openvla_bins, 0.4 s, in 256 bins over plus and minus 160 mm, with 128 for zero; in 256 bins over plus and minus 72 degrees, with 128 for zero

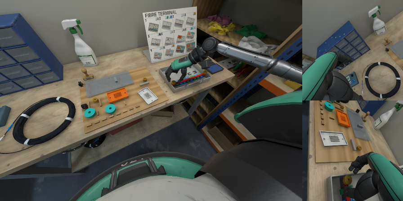R 132 -118 568, -2 58 82, -98 -18 10, 40, tips 15 20 124, 23 74 126, 7 74 126, -10 41 66, -22 40 59. L -463 -77 121, -1 57 82, 45 73 -50, 96, tips 15 12 123, 21 -106 124, 4 -106 125, -13 -107 122, -28 -104 102. Base. Head -18 52. Camera 1364, 2 -57 -82

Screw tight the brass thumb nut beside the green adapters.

128 131 133 128 128 128 92 128 129 128 128 128 128 128 126 127 128 128 128 128 128 128 128 128 128 128 128 128 255 128 128 128 128 128 128 128 128 128 128 128 128 128 128 128 128 128 128 128 128
